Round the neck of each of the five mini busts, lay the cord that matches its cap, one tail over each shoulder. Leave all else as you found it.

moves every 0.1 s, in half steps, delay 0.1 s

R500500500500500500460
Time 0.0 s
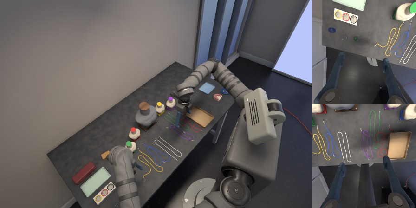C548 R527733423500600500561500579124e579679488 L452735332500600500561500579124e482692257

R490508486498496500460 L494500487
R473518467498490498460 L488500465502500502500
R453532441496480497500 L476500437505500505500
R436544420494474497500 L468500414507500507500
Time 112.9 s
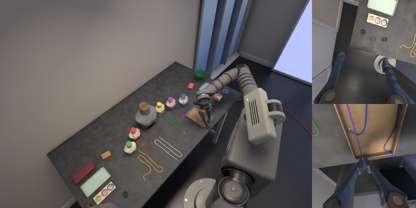C548 R578779442525594476569500572000e633702498 L435735286486598510561500579124e507693229

hold
hold
hold
hold
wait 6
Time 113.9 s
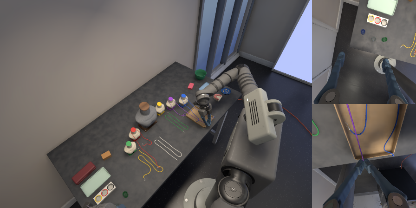C548 R578779442525594476569500572000e633702498 L435735286486598510561500579124e507693229

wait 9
R500500500500500500516
hold
hold
hold
hold
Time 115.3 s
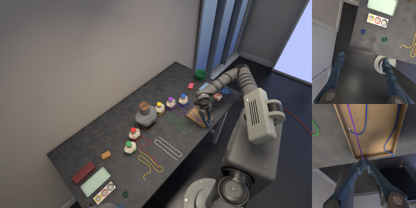C548 R578779442525594476569500572018e633702498 L435735286486598510561500579124e507693229

hold
R500486500
R500462500
R500438500
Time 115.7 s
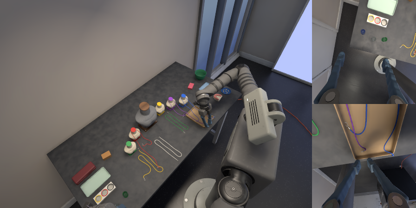C548 R578778442525594476569500572022e633701498 L435735286486598510561500579124e507693229

R500422500
R500432500
R500456500
hold
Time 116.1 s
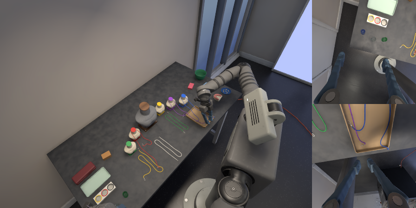C548 R578766442524594476569500572022e634698498 L435735286486598510561500579124e507693229

hold
R500498500
hold
hold
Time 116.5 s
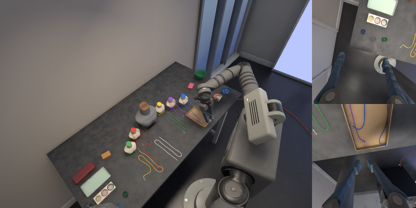C548 R578765442525594476569500572022e634698498 L435735286486598510561500579124e507693229

R475500482502506500500e467496505
R447500463502512502500
R416500441504518503500
R398500428503522505500
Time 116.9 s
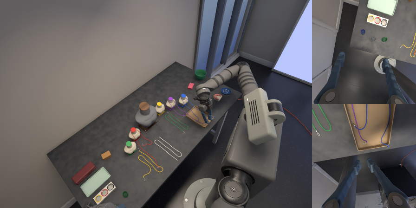C548 R573765439523594476572500569022e625698499 L435735286486598510561500579124e507693229

R386500420503526505500
R378500415503528507500
R377500413503528507500
R377502413503528507500
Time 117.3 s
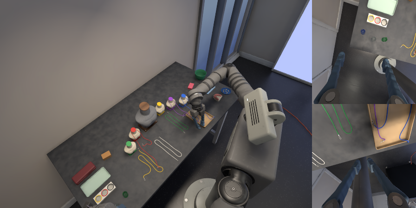C548 R552765424518595476582499557022e601701497 L435735286486598510561500579124e507694229

R375502412503528507500
R374500414505530507500
R374500414505530507500
R374500414505530509500
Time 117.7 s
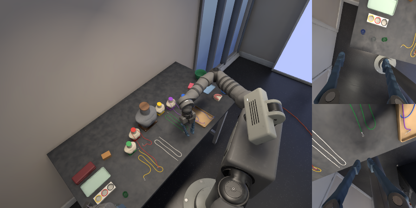C548 R534765412512596476589500545022e579704489 L435735286486598510561500579124e507693229

R375500412503528509500
R374500414503528509500
R374500414503528507500
R374500416505530507500
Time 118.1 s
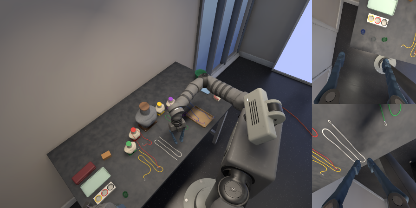C548 R514765398505597477595502531022e561705476 L435735286486598510561500579124e507693229

R374500414505530507500
R374500416505530509500
R374500416505528509500
R374502416505528509500e426500386
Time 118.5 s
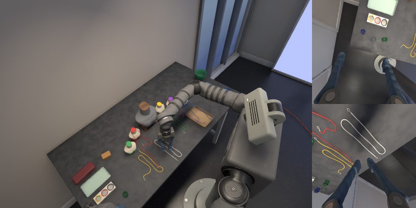C548 R491765383499598480599504513022e546704460 L435735286486598510561500579124e507693229

R374506416505530509500e431502379
R376512418505532509500e440506372
R383528424507536509500e448512372
R394544432507538509500e460520376
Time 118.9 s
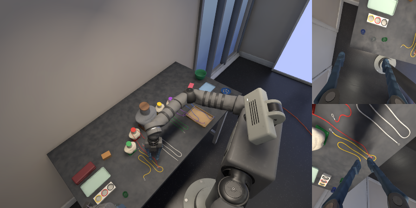C548 R471767369493598483600507496022e535705439 L435735286486598510561500579124e507693229

R414556447507534509500e473528394
R437558465507530509500
R463542482
hold
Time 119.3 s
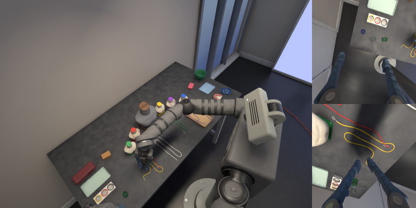C548 R460774362488598488598510481022e531708424 L435735286486598510561500579124e507693229

R492510501501504504500
hold
hold
hold
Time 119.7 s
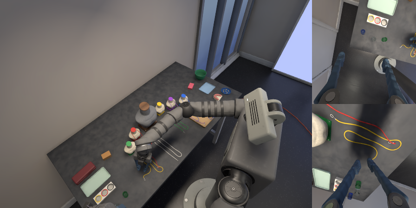C548 R459776361485598489597512478022e531709424 L435735286486598510561500579124e507693229

hold
R495512483
R491524466
R489536454
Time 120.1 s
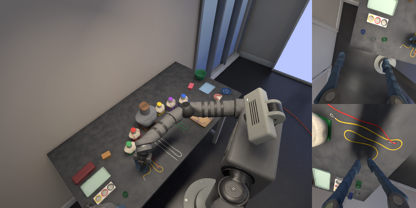C548 R458779358485598489597512478022e531710421 L435735286486598510561500579124e507693229

R489542456
R493540468
R495534483
R499522494
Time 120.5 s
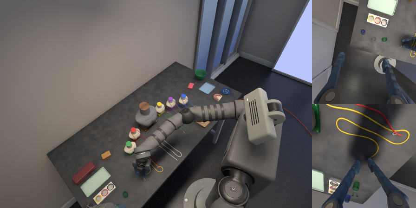C548 R457784354485598489597512478022e531713414 L435735286486598510561500579124e507693229

R501512496
R505510493500494500500
R511510486500486500500
R520510475498476502500
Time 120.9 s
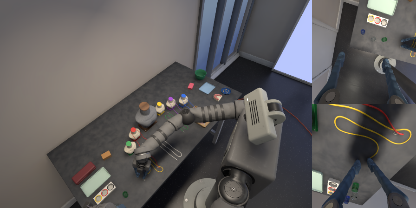C548 R457784353486598489597512480021e531713413 L435735286486598510561500579124e507693229

R528510466498466502500
R537510462498460502500
R541510460500456502500
R543510459498454502500
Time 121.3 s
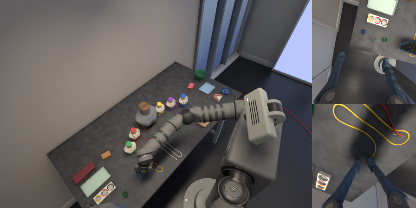C548 R462784348487598486599513501021e531713414 L435735286486598510561500579124e507693229

R544510457498452502500
R544510457498452502500
R546510457498452502500e502512498
R546510457498452502500e502514498
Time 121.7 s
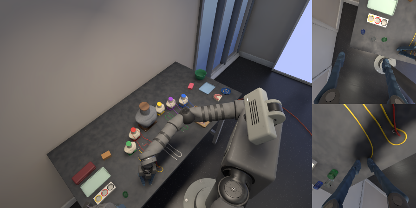C548 R468784341490598483595515526021e531713414 L435735286486598510561500579124e507693229

R548510457498452502500
R547510459498452502500
R547510459498452502500
R545510461498454502500
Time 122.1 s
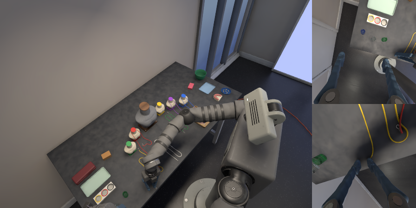C548 R476784334494598480583516553021e531713414 L435735286486598510561500579124e507693229

R543510463498458500500
R536510469498466500500
R530508477498474500500
R527496486498484502500
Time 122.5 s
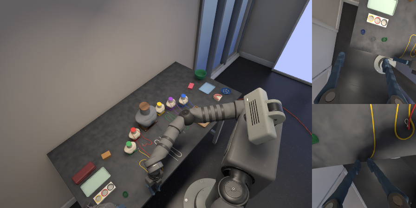C548 R480784330497598479572517567021e530713412 L435735286486598510561500579124e507693229

R525484494499492504500
R530482501501496508500
R536484506500500510500
R532490505501500508500
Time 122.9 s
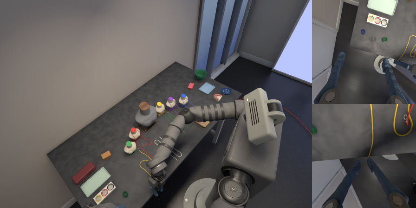C548 R486782330493597479569520569022e530711416 L435735286486598511561500579124e507693229

hold
hold
hold
hold
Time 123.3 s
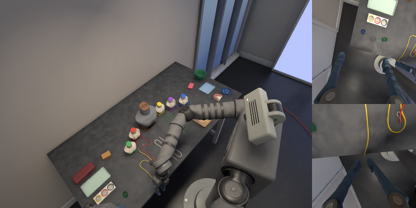C548 R487781330492597479569521569022e531711418 L435735286486598511561500579124e507693229

hold
R500518498
R500536498e505528495
R500546498
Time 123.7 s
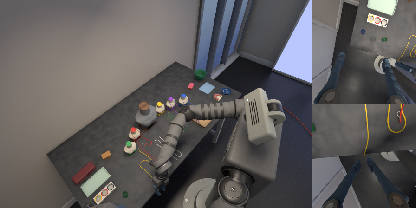C548 R487784330492597479569521569022e531713417 L435735286486598510561500579124e507693229

R500544500
R497530504
R493516507
R491506507
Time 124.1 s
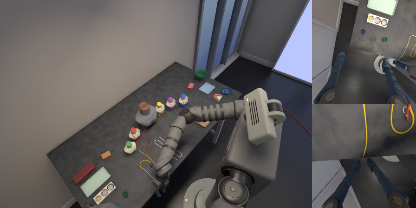C548 R487789330492597479569521569022e532716417 L435735286486598510561500579124e507693229

hold
R498500502
hold
R500500502500500500478
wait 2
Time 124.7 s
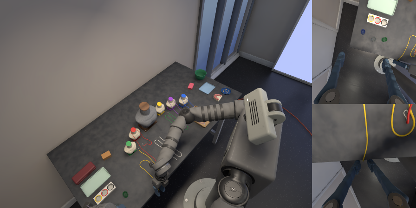C548 R486790331492597479569521569022e532716417 L435735286486598510561500579124e507693229

R500500500
hold
hold
R500496498
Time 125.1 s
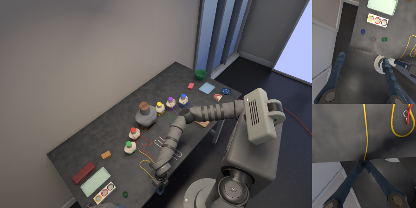C548 R486790331492597479569521569000e532716417 L435735286486598510561500579124e507693229

R505484495
R510466491
R510444491
R505430495
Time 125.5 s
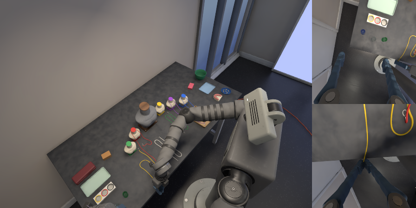C548 R487786330492597479569521569000e531714417 L435735286486598510561500579124e507693229

R502444498
hold
hold
hold
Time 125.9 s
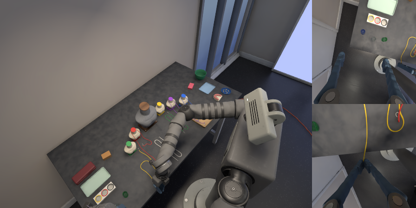C548 R488778330492597479569521569000e530709418 L435735286486598510561500579124e507693229

hold
R495470503
R492440509e497468508
R485402516e496446512
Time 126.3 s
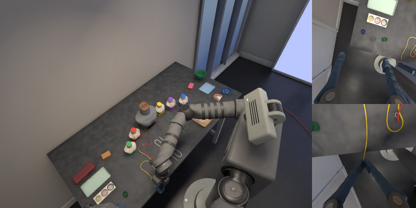C548 R487774330492597479569521569000e530707418 L435735286486598510561500579124e507693229

R482382521
R477370527506494503500
R477368529509486508500
R477372531516476513500
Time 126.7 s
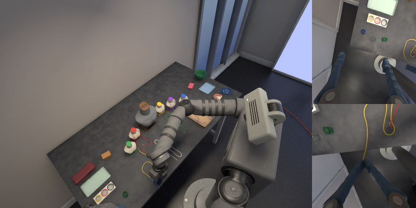C548 R484757334491598480568521571000e529694420 L435735286486598511561500579124e507693229

R476378535522470516500
R475382538525466518500e512394490
R475384540525464520500
R475384542527462521500
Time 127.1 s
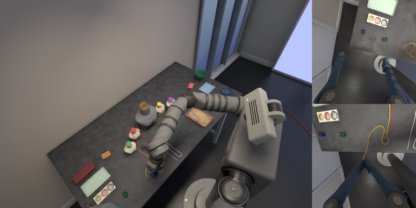C548 R480735340483598490551517585000e531676419 L435735286486598510561500579124e507693229

R475382542527462521500
R475382540527462521500
R477380541527464521500
R479378541525466522500
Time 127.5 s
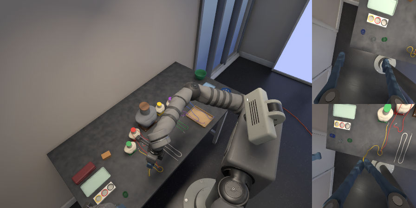C548 R476718346474597499532509594000e536660418 L435735286486598510561500579124e507693229

R481372539522470524500e540418505
R486368538518478527500e542424513
R488362536513488531500e546426518
R490356535509496534500e550426518
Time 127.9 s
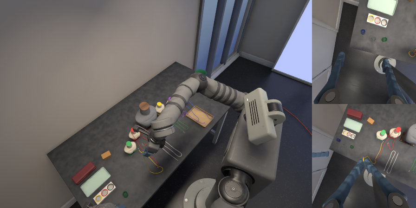C548 R473694353459591506515501599000e543647420 L435735286486598511561500579124e507693229

R493354531506500536500e554430517
R497352530506500536500e554432515
R499352530506500536500e555436513
R499350528507500534500e555440509
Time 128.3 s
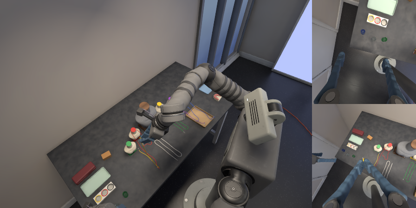C548 R472674358444582508515500599000e552636423 L435735286486598511561500579124e507693229

R499350528505500533500
R501352529505500533500
R503352531504500535500
R510354536506502537500
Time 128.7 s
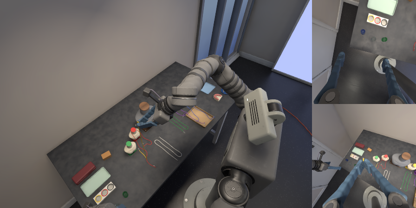C548 R472646363428568511515500599000e561627424 L435735286486598511561500579124e507693229

R519358546506502539500e558462528
R535370557506504537500e562464541
R549382571507510534500e569466548
R567404586504520523500
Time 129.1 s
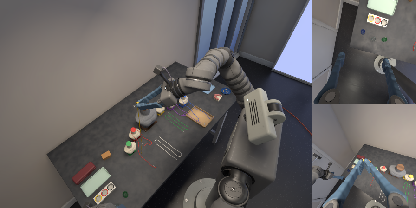C548 R476627370417553513516500599000e571621430 L435735286486598511561500579124e507693229

R582426595504528513500
R592450603501532504500
R600470606502534500500
R604484609500534500500
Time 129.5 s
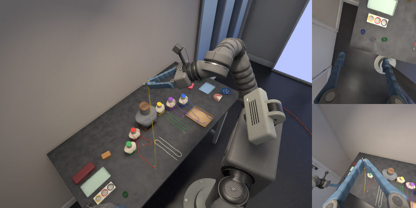C548 R489615385415546526530500595000e586615436 L435735286486598511561500579124e507693229

R604492607500532500500e590484541
R602496604500530500500e586490541
R597498599500530498500e583494536
R592498592500528498500e580496530
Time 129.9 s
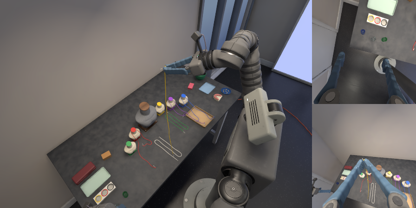C548 R505613403421545541546501589000e600613443 L435735286486598511561500579124e507693229

R585498585500526498500e575498525
R578498580500524498500
R571500573500522498500
R564500563500520498500
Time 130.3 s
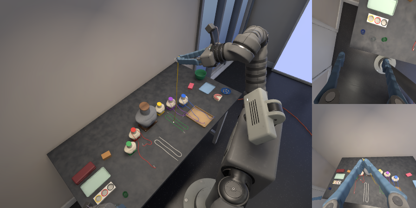C548 R519613417427545551558500582000e612613448 L435735286486598511561500579124e507693229

R557498558500518500500
R550498551500516500500
R543498544500514500500
R536500536500512498500
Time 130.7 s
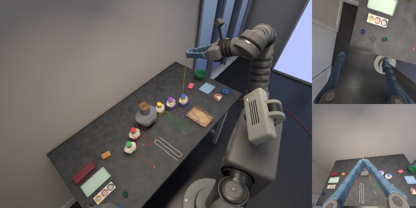C548 R529612426432545558565500576000e621613450 L435735286486598511561500579124e507693229

R530500529500510498500
R519500519
hold
hold
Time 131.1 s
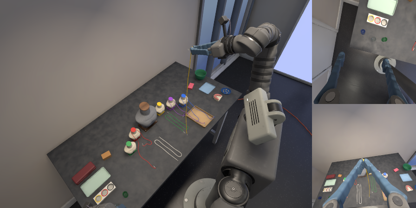C548 R533613431435546561569500573000e624614451 L435735286486598511561500579124e507693229

hold
hold
R500528500496500497500
R500558500493500493500
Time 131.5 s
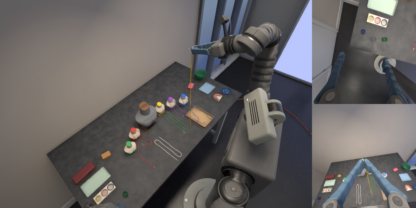C548 R533613431436546561569500572000e624614451 L435735286486598510561500579124e507693229

R502596500488500488500e477522539
R502620500485500483500
R502638500481500481500
R502646500479500478500
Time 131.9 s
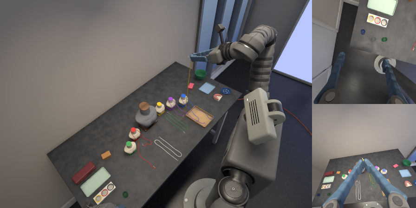C548 R533631431440555558569500572000e620618458 L435735286486598510561500579124e507693229

R502650500479500478500
R502650500479500478500
R504652501479500478500e446552558
R504652501479500478500e442558557
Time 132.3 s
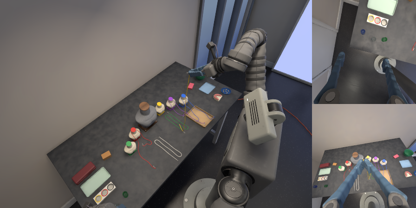C548 R534652431446566552569500572000e613625467 L435735286486598510561500579124e507693229

R502650500479500478500e440564557
R502650500479500478500
R502650498479500478500
R504650499480500476500
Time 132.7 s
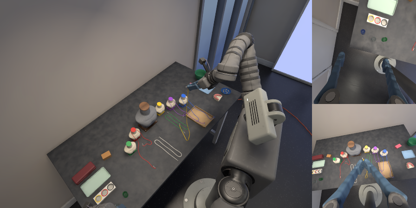C548 R534677431454577544569500572000e604635475 L435735286486598510561500579124e507693229

R504650501479500478500
R502648502479500478500
R499648504479500480500
R497648506481500481500
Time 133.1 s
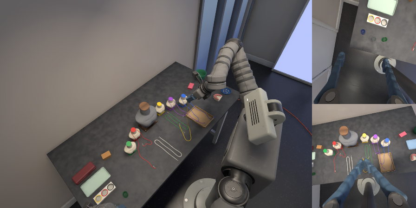C548 R534701431464587535569500572000e596648483 L435735286486598510561500579124e507693229

R497648508485500483500
R494648509486500486500
R490646512488500488500e476598533
R485644520488500490500
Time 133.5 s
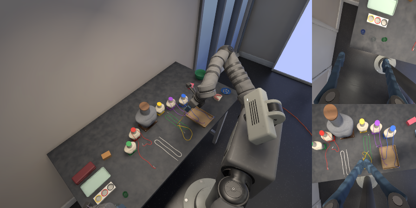C548 R533728433474593526570499572000e591663488 L435735286486598510561500579124e507693229

R470636532489498490500
R454622547491498492500
R430594565
R414566581500500502500
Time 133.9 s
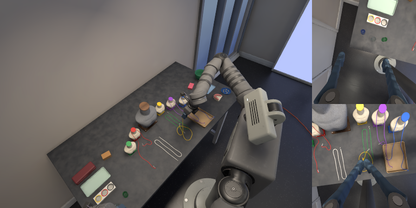C548 R528747438478595521569499572000e590677492 L435735286486598510561500579124e507693229

R399536593503500505500
R391516597505500507500
R388506601507500507500
R386500601507500507500
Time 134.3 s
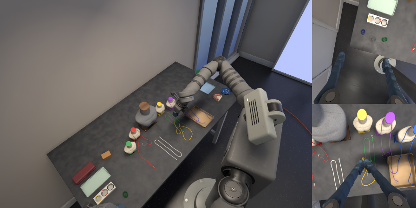C548 R510754454477595522569500572000e588680492 L435735286486598510561500579124e507693229

R388498601507500507500
R390498599507500507500
R395498594505500507500
R402498587
